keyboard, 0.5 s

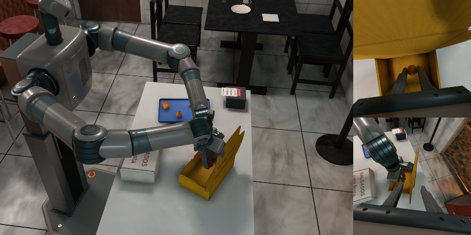R 149 1030 937, 29 85 44, 83 0 -55, 60. L 153 1248 1058, 16 98 -11, -55 0 -83, 34. Base. Camera 1371, 0 67 74, 100 0 0

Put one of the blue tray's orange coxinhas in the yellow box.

L> d6 f80 s10 x1
